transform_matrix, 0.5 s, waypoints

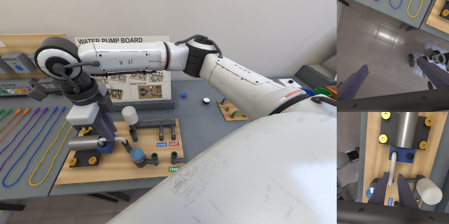R 422 -1 148, -1 1 -100, 87 -50 -2, 24. L 330 431 270, 0 0 -100, 0 -100 0, 128. Base. Head -34 49. Camera 134 -43 510, 54 -37 -76, -56 -83 0
right matrix: 0.498 0.867 -0.014 0.422 0.867 -0.498 0.009 -0.001 0.001 -0.017 -1.000 0.148; gripper: 0.024
left matrix: 1.000 0.000 0.001 0.330 0.000 -1.000 -0.001 0.431 0.001 0.001 -1.000 0.270; gripper: 0.128
base: 0.000 0.000 0.000
head: -0.595 0.856

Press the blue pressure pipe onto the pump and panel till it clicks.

right matrix: 0.498 0.867 -0.016 0.401 0.867 -0.498 0.008 -0.191 -0.001 -0.018 -1.000 0.157; gripper: 0.030
left matrix: 1.000 0.000 0.001 0.330 0.000 -1.000 -0.001 0.430 0.001 0.001 -1.000 0.270
